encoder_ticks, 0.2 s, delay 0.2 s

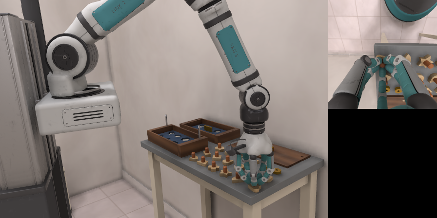R joints 14 49 108 0 24 -71, 535 -115 35, 0 0 -100, 53 85 0, 16, tips 0 -15 147, 16 -5 147, 10 13 147, -10 13 147, -15 -5 147. Torso joints 751. Base. Camera 136 -840 463, 19 95 -24, 97 -21 -8
2202,2600,3276,2043,2317,1241,16,0,-15,147,16,-5,147,10,13,147,-10,13,147,-15,-5,147,751,0,0,2048

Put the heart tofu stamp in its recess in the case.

2202,2604,3275,2043,2314,1242,0,0,-6,144,4,-2,142,2,3,143,-3,4,142,-4,-2,142,751,0,0,2048
